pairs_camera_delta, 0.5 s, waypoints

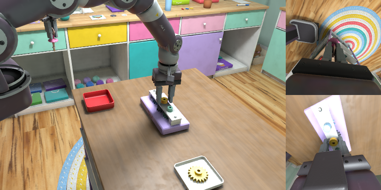R 81 15 932, -3 84 54, 98 -8 19, 35. L -400 -266 1096, -2 84 54, 61 -42 67, 14. Base. Camera 594, 3 -84 -54

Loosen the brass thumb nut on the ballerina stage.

R: position x=+0 y=+0 z=+0 rotation rx=-2.4 ry=+56.8 rz=+36.4 | L: position x=+0 y=+0 z=-1 rotation rx=+0.2 ry=+0.1 rz=-0.1 grip=-5 | base forward=+0 left=+0 turn_left=+0.0
